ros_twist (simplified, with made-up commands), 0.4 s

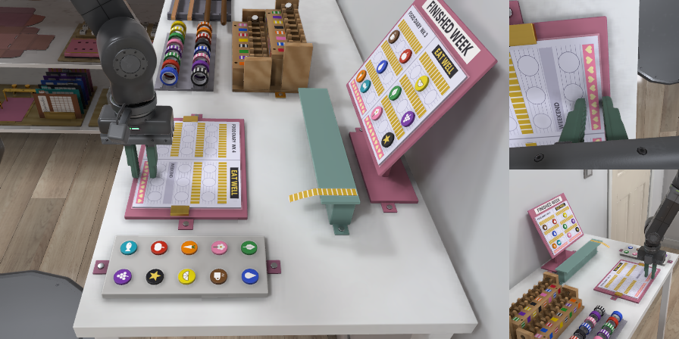R 427 -4 25, 0 0 -100, -99 14 0, 19. Camera 482 -629 564, 17 73 -66, 98 -18 5

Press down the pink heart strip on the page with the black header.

twist: {linear: {x: 0.026, y: 0.025, z: 0.024}, angular: {x: -0.02, y: -0.04, z: 0.00}}
gripper: {position: 0.019}
